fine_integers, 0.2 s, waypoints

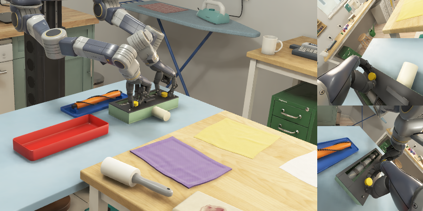R 621 -85 65, 0 0 -100, -29 96 0, 22, tips 14 28 124, 24 65 125, 6 65 125, -10 42 56, -22 42 50. L 619 76 67, 0 0 -100, -51 -86 0, 22, tips 15 -27 124, 24 -64 125, 6 -64 126, -10 -43 56, -22 -42 51. Base. Camera 1862 -1255 768, -64 67 -38, 70 71 7
62110,-8486,6510,4606,-31043,11,2227,1430,2755,12429,2391,6465,12496,628,6498,12507,-1031,4204,5565,-2202,4188,5041,61934,7607,6651,-30247,8373,28,2240,1462,-2666,12434,2409,-6372,12548,642,-6441,12558,-1007,-4257,5579,-2190,-4216,5115,0,0,0

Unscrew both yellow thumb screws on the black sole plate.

62056,-8567,6532,927,-31357,-1,2829,1437,2513,12438,2395,6789,12507,628,6799,12508,-1052,4163,5551,-2127,4108,5110,61956,7589,6580,-29104,11742,39,3101,1430,-2350,12437,2410,-7072,12548,642,-7041,12558,-1007,-4157,5779,-2123,-4140,5201,-3,-1,-4
